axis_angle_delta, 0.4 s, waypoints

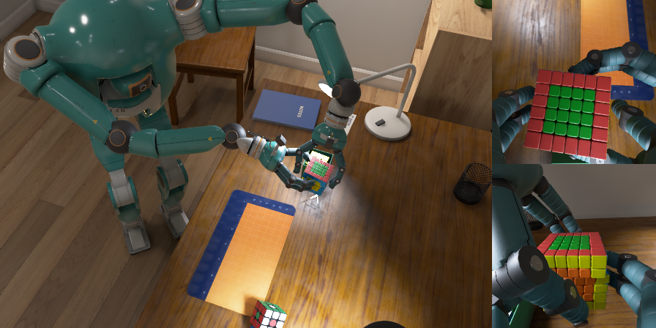R 613 358 140, 68 68 -28, 71 -70 1, 59, tips 0 -40 146, 12 37 147, -12 37 147. L 621 367 140, 28 -43 -86, -72 -69 11, 84, tips 0 51 145, 12 -50 147, -12 -50 147. Camera 1262 -156 1136, -58 28 -76, 43 90 1

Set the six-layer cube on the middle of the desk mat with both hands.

right position: 0.0 0.0 0.0; gripper: 4.5; thumb: 0.0 1.0 -0.1; index: 0.0 -0.8 -0.1; middle: 0.0 -0.8 -0.1
left position: 0.1 0.1 -0.1; rotation: -0.79 0.60 -0.12 5.7; gripper: 7.5; thumb: 0.0 -0.5 0.0; index: 0.0 0.4 0.0; middle: 0.0 0.4 0.0
